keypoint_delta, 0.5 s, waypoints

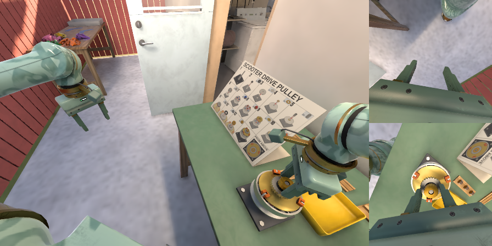R 267 360 144, -1 100 1, 41 -1 91, 44. L -318 339 355, 0 100 0, -65 0 -76, 67. Base. Camera 521, 0 70 72, 100 0 0

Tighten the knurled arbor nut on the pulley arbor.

R501500501508499520490500479 L500500500 B500500500
